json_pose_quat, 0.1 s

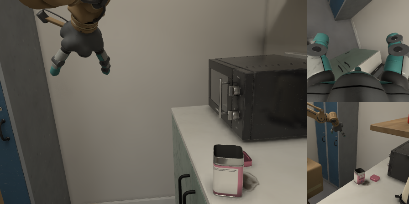R 451 -96 1247, 64 35 -68, 67 -69 27, 132, tips 0 -77 120, 66 38 120, -66 38 120. Camera -212 -269 1300, 96 -3 -28, -5 -100 -6
{"arm": {"position": [0.451, -0.096, 1.247], "rotation": [0.023, -0.830, -0.390, -0.398], "gripper": 0.132, "thumb": [0.000, -0.077, 0.120], "index": [0.066, 0.038, 0.120], "middle": [-0.066, 0.038, 0.120]}}

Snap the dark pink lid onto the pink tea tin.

{"arm": {"position": [0.454, -0.138, 1.230], "rotation": [-0.001, -0.843, -0.402, -0.358], "gripper": 0.124, "thumb": [0.000, -0.073, 0.121], "index": [0.064, 0.037, 0.121], "middle": [-0.064, 0.037, 0.121]}}
